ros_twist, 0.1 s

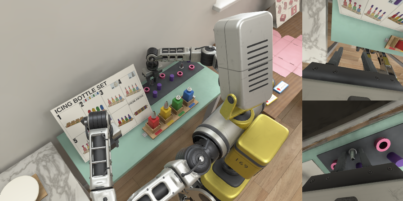R 570 -114 22, 1 0 -100, -19 -98 0, 37. L 320 370 193, 1 0 -100, -5 -100 0, 57. Base. Camera -37 497 947, 43 -43 -79, -70 -71 0

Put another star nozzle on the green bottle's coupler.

right_twist: {linear: {x: -0.002, y: 0.002, z: 0.004}, angular: {x: 0.06, y: 0.06, z: 0.00}}
right_gripper: {position: 0.000}
left_twist: {linear: {x: 0.000, y: 0.000, z: 0.000}, angular: {x: 0.00, y: 0.00, z: 0.00}}
left_gripper: {position: 0.057}
cmd_vel: {linear: {x: 0.000, y: 0.000}, angular: {z: 0.00}}
